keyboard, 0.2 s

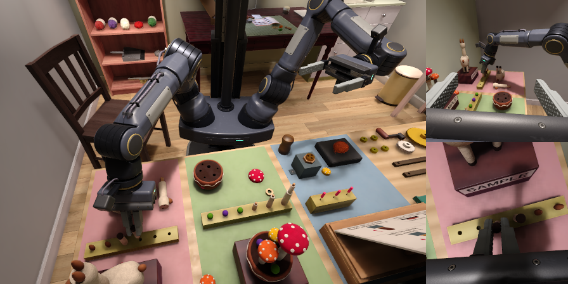R -175 511 198, 1 91 -41, -100 0 -2, 10. L 276 277 488, -92 7 -38, -37 13 92, 110. Base. Camera 591, 1 73 69, 100 -2 0

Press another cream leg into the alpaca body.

R> a16 r38 w16 x10
